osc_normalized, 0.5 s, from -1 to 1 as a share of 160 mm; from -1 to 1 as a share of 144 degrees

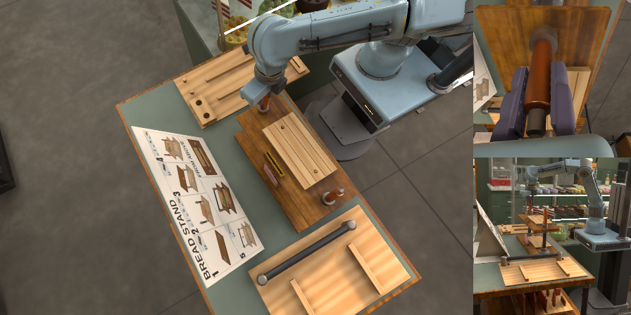R 573 28 248, 0 0 -100, -96 -27 0, 20. Base. Camera 798 332 853, -11 -30 -95, -87 48 -5

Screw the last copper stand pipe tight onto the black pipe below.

[0.017, 0.052, -0.002, 0.000, -0.001, -0.369, 1.00, 0.000, 0.000, 0.000]
